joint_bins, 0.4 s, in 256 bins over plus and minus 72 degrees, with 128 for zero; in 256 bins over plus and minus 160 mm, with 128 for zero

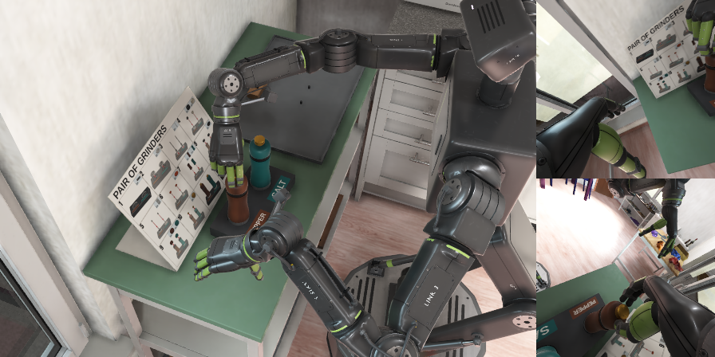R joints 85 -2 -79 43 111 -76 -65, 542 100 994, 1 0 -100, -27 96 0, 32, tips 15 23 124, 24 71 125, 6 70 125, -10 40 66, -21 39 60. L joints 32 59 -9 114 56 -90 25, 475 370 1024, 0 0 -100, -100 0 0, 96, tips 15 12 123, 21 -106 124, 4 -106 125, -13 -107 122, -28 -104 102. Torso joints 437. Base. Camera 260 935 2085, 15 -60 -78, -97 -23 0

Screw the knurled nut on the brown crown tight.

129 130 124 131 130 131 131 62 128 131 128 128 124 128 128 125 128 128 128 128 128 128 128 127 128 128 128 128 129 128 255 128 128 128 128 128 128 128 128 128 128 128 128 128 128 128 130 128 128 128
